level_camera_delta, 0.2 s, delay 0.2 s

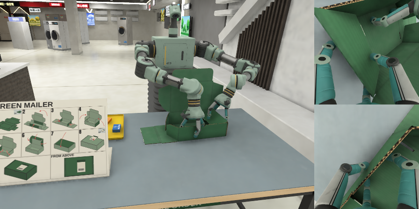R 199 526 855, 7 95 -29, -24 30 92, 59, tips 0 -1 142, 44 32 146, -48 30 146. L 312 497 996, -50 85 -18, -80 -53 -29, 109, tips 0 18 148, 72 -43 146, -75 -44 145. Base. Camera 553, 1 39 92, 100 -2 0

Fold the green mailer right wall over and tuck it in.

R502515506499501499511t500517487i492499501m491503501 L503503498500502499485t500497499i499502501m508505503 B500500500
